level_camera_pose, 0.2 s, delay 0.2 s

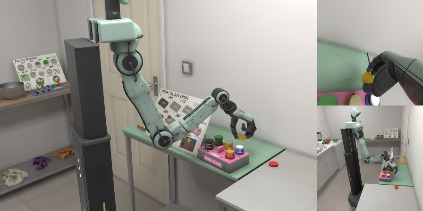R 397 762 1680, 2 100 1, 99 -2 17, 39, tips 20 27 148, 31 85 149, 8 84 150, -14 50 71. Base. Camera 891, -1 33 94, 100 4 0
R599691670502600501599498517039t500500500i500500500m500500500r500500500 B500500500

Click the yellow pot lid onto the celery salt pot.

R583689668500600500599500515024t500505499i500498500m500497499r500500501
